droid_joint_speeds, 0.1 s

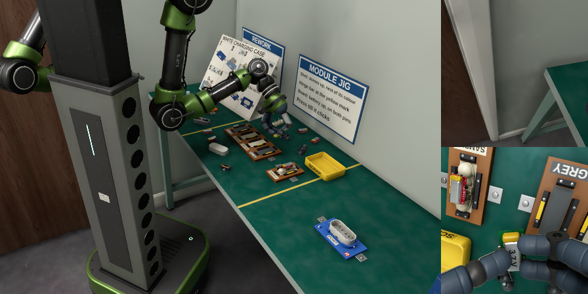R joints 38 -20 130 -48 -88 -119, 235 -479 902, -8 -20 -98, 29 93 -21, 5, tips 0 -11 129, 12 11 131, -12 11 131. L joints 1 -59 141 30 -21 81, 304 268 948, 67 47 -57, 58 -82 0, 126, tips 0 75 145, 12 -74 147, -12 -74 147. Torso joints 645. Base. Camera -815 -770 1551, 75 37 -55, 45 -89 1

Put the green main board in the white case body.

[0.84, 0.35, -0.30, -0.07, -0.02, 0.29, 1.00, 0.000, 0.000, 0.000, 0.000, 0.000, 0.000, 0.000, 0.000, 0.000, 0.00, 0.00, 0.00, 0.00, 0.00, 0.01, 0.00, 0.000, 0.000, 0.000, 0.000, 0.000, 0.000, 0.000, 0.000, 0.000, 0.000, 0.000, 0.000, 0.00]
